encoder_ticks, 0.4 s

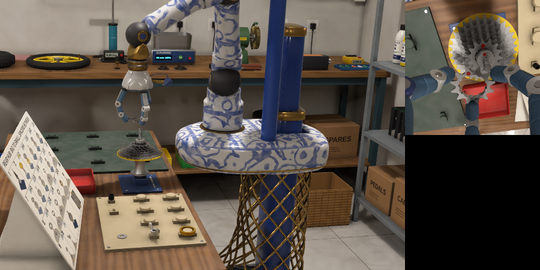R joints -85 19 -60 111 19 60 -33, 387 220 199, 0 0 -100, 65 76 0, 49, tips 0 -32 146, 28 16 147, -29 16 146. Torso joints 518. Base. Camera 602 2030 689, -22 -93 -28, -98 21 4
1081,2268,1360,3314,2267,2733,1672,49,0,-32,146,28,16,147,-29,16,146,518,0,0,2048

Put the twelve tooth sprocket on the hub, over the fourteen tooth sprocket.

1092,2318,1403,3330,2320,2685,1698,46,0,-32,147,27,16,146,-27,15,146,518,0,0,2048
